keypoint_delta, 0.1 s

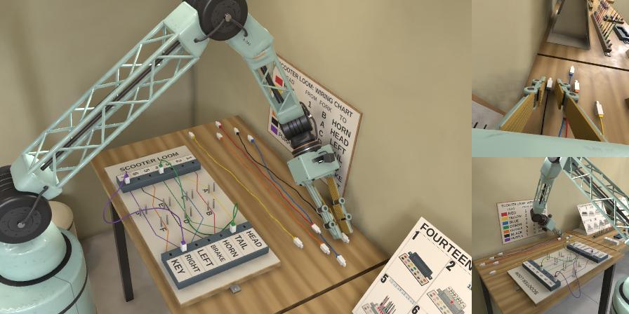R 341 1000 1021, 40 66 -63, -84 0 -54, 27. Camera 1029, 2 59 81, 100 -4 0

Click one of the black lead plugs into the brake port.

R500501500477500485523500514
